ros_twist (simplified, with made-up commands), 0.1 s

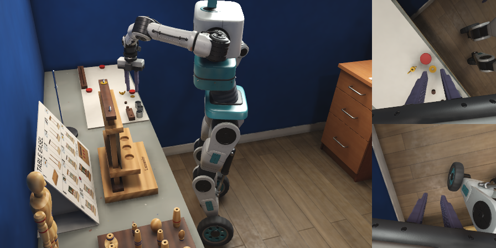R 20 -341 467, 0 0 -100, 0 100 0, 36. L 457 -74 857, 0 1 -100, -99 17 1, 35. Base. Camera 127 1608 1728, 2 -84 -54, -100 -4 3

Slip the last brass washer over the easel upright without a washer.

right_twist: {linear: {x: 0.000, y: 0.000, z: 0.000}, angular: {x: 0.00, y: 0.00, z: 0.00}}
right_gripper: {position: 0.036}
left_twist: {linear: {x: 0.002, y: -0.006, z: -0.008}, angular: {x: 0.00, y: 0.00, z: 0.00}}
left_gripper: {position: 0.035}
cmd_vel: {linear: {x: 0.000, y: 0.000}, angular: {z: 0.00}}
